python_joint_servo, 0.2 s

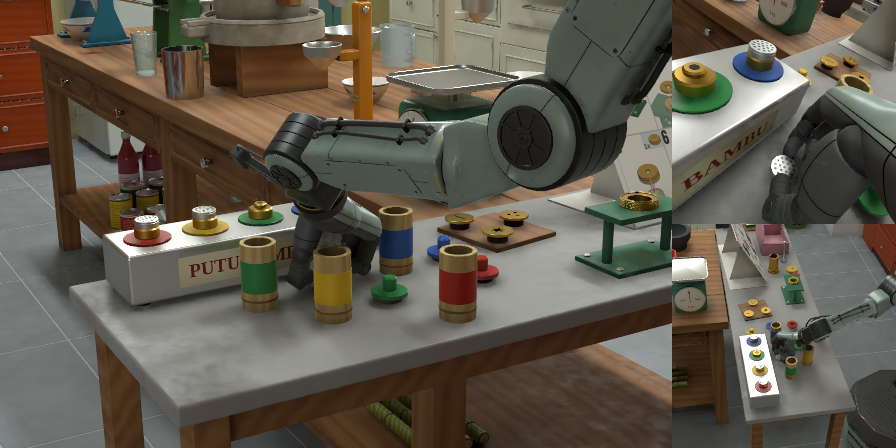R joints 4 23 61 -39 -69 102, 698 -159 6, 31 0 -95, 0 -100 0, 12, tips 22 33 128, 23 76 130, 8 52 86, -13 48 76. Torso joints 735. Camera -219 866 520, 62 -72 -30, -76 -65 -2
arm.servo_j([0.067, 0.404, 1.061, -0.680, -1.196, 1.785])
arm.gripper.move(0.012)
arm.move_thumb(0.022, 0.033, 0.128)
arm.move_index(0.023, 0.076, 0.130)
arm.move_middle(0.008, 0.052, 0.086)
arm.move_ring(-0.013, 0.048, 0.076)
torso.move(0.735)

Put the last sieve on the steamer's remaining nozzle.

arm.servo_j([0.068, 0.393, 1.125, -0.668, -1.237, 1.749])
arm.gripper.move(0.000)
arm.move_thumb(0.023, 0.036, 0.128)
arm.move_index(0.024, 0.072, 0.130)
arm.move_middle(0.008, 0.052, 0.083)
arm.move_ring(-0.013, 0.049, 0.073)
